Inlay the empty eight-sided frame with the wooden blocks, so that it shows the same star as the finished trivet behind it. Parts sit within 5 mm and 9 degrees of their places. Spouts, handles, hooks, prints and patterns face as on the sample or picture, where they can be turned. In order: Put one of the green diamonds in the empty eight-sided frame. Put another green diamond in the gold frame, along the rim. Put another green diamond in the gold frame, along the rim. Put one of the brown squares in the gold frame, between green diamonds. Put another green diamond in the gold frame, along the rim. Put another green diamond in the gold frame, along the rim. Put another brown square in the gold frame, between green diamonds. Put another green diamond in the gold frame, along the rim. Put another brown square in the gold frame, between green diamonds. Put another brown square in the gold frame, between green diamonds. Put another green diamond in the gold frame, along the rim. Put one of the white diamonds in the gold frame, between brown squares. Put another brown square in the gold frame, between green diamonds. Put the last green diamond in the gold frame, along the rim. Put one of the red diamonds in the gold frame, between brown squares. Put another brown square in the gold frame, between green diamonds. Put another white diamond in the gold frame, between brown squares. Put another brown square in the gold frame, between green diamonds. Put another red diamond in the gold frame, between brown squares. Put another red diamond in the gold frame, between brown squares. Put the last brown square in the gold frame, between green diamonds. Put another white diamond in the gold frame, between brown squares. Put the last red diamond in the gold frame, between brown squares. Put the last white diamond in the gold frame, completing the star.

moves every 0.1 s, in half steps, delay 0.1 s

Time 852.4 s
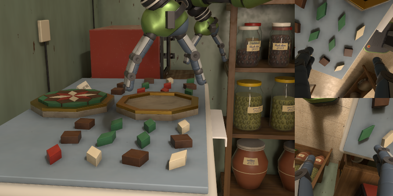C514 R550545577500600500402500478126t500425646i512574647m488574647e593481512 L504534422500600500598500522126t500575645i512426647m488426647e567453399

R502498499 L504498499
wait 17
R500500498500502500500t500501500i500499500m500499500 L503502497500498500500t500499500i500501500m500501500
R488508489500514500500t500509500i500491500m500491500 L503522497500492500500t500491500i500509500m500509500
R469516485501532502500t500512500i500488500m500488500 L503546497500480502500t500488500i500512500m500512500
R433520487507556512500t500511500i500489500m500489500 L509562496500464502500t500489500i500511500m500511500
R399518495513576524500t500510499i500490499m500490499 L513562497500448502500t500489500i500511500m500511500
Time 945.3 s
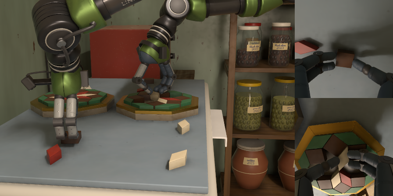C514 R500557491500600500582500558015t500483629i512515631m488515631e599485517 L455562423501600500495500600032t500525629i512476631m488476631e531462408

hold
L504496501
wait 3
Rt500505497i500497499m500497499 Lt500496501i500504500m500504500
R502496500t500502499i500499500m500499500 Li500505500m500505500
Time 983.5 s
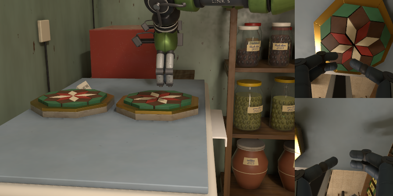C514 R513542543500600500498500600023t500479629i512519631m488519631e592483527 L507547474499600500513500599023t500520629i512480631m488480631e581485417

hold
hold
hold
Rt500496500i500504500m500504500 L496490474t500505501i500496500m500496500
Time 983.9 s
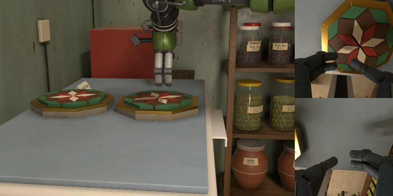C514 R513542543500600500498500600023t500479629i512519631m488519631e592483527 L506547471500600500513500599023t500520629i512480631m488480631e582485416

Rt500487500i500513500m500513500 L489480448t500513501i500488500m500488500
Rt500480512i500521512m500521512 L480472417t500521511i500480511m500480511
Rt500481516i500522516m500522516 L474472398t500519515i500479515m500479515
Rt500487513i500515513 L471480385m500485513
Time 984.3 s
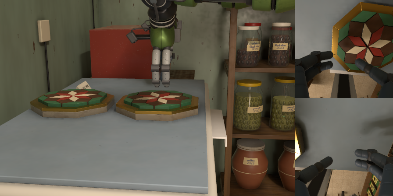C514 R513542544500600500498500600053t500465635i512534637m488534637e592483527 L504544462499600500513500599052t500535636i512466637m488466637e583485414

Rt500492507i500507506m500507506 L471490378t500508507i500492506m500492506
Rt500496502 L471498376
L471500378i500499501m500499501
L472500381
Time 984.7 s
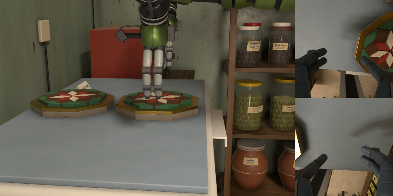C514 R513542543500600500498500600075t500454645i512546647m488546647e592483527 L499542442500600501513499599075t500546645i512454646m488454646e583485412

L473498387498500500500
L477498404
L482498426
L490498457
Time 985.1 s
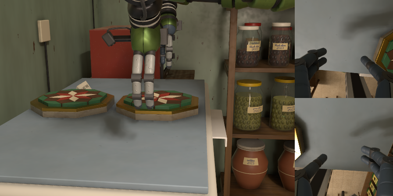C514 R513542543500600500498500600076t500453645i512546647m488546647e592483527 L494542424500600501513499599076t500547646i512454647m488454647e579484410

hold
hold
hold
hold
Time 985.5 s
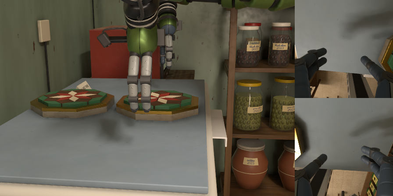C514 R513542543500600500498500600076t500453645i512546647m488546647e592484527 L493542420500600500513500599075t500547646i512454647m488454647e577484409

hold
hold
hold
hold
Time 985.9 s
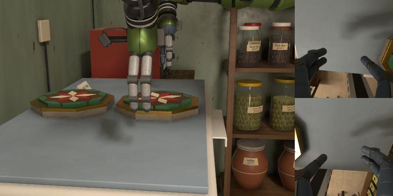C514 R513542543500600500498500600076t500453645i512546647m488546647e592484527 L493542420500600500513500599075t500547646i512454647m488454647e577484409

hold
hold
hold
hold
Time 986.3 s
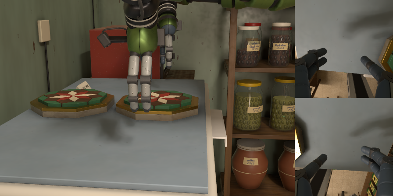C514 R513542543500600500498500600076t500453645i512546647m488546647e592483527 L493542420500600500513500599075t500547646i512454647m488454647e577484409

done
